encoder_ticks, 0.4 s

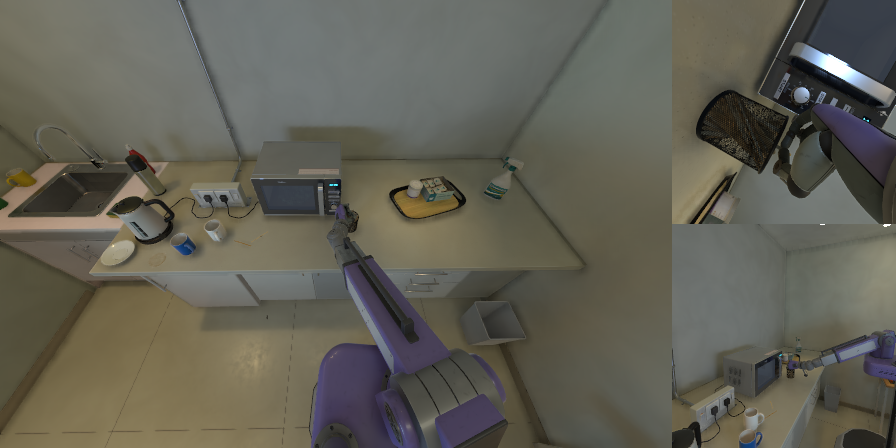R joints -24 65 90 -105 -33 36, 734 149 96, 66 -70 -28, 73 69 0, 0, tips 18 39 104, 21 51 102, 6 33 74, -8 29 68, -16 31 60. Torso joints 697. Base. Camera 32 178 879, 62 5 -78, 8 -100 0
1777,2791,90,850,1675,2454,0,18,39,104,21,51,102,6,33,74,-8,29,68,-16,31,60,697,0,0,2048

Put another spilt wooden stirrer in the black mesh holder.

1778,2792,89,851,1676,2453,0,18,44,101,21,50,101,6,33,74,-8,29,66,-16,31,61,697,0,0,2048
